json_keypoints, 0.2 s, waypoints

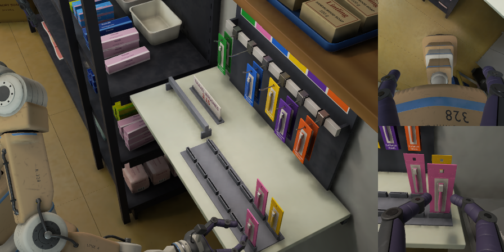R 140 -774 102, 80 -57 -17, -58 -81 0, 28, tips 0 -23 147, 0 22 147. L 282 -26 437, 0 0 -100, 0 -100 0, 126, tips 0 75 146, 0 -74 147. Base. Camera -442 -917 1124, 61 30 -73, 45 -89 1
{"right": {"points": [43.7, -704.7, 122.9, 153.9, -753.9, 102.2, 125.8, -793.2, 102.3], "thumb": [0.0, -22.6, 146.6], "index": [0.0, 22.3, 146.8]}, "left": {"points": [282.5, -26.3, 557.0, 282.3, -99.2, 436.9, 282.3, 46.9, 437.2], "thumb": [0.0, 74.6, 146.0], "index": [0.0, -74.1, 146.5]}, "base": [0.0, 0.0, 0.000]}

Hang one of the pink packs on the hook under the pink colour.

{"right": {"points": [56.3, -712.7, 119.2, 165.8, -762.8, 97.7, 137.6, -801.5, 97.6], "thumb": [0.0, -22.5, 146.6], "index": [0.0, 22.0, 146.7]}, "left": {"points": [282.7, -26.4, 557.0, 282.3, -99.3, 436.9, 282.3, 46.8, 437.1]}}
